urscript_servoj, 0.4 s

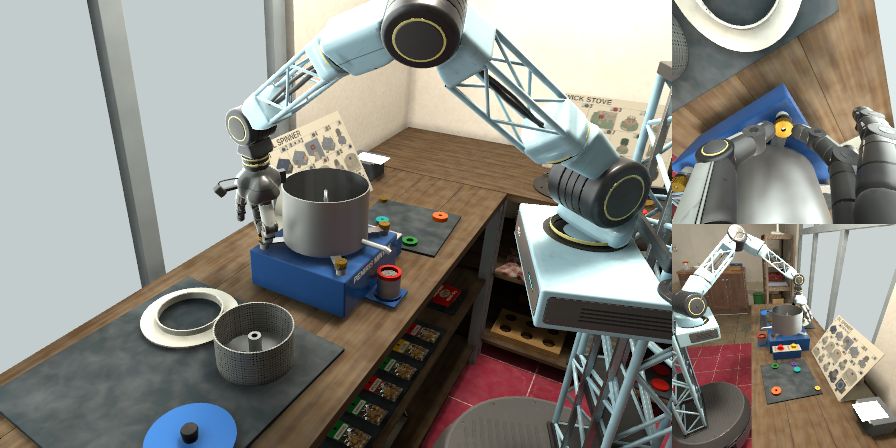R joints -31 48 -47 97 35 52 26, 757 -36 154, -1 -11 -99, 59 -81 8, 21, tips 0 -24 175, 30 98 175, 0 20 177, -30 97 176. Torso joints 477. Base. Camera 375 1023 755, 17 -87 -46, -98 -20 1
servoj([-0.5487, 0.8367, -0.8240, 1.6867, 0.6107, 0.9114, 0.4584])
rq_move(220)
set_thumb([0.000, -0.024, 0.175])
set_index([0.030, 0.098, 0.175])
set_middle([0.000, 0.020, 0.177])
set_ring([-0.030, 0.097, 0.176])
set_torso([0.477])
set_base([0.000, 0.000, 0.0000])

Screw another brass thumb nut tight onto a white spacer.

servoj([-0.5840, 0.9072, -0.8642, 1.6043, 0.5231, 1.0177, 0.5326])
rq_move(217)
set_thumb([0.000, -0.025, 0.175])
set_index([0.030, 0.098, 0.176])
set_middle([0.000, 0.022, 0.178])
set_ring([-0.030, 0.098, 0.176])
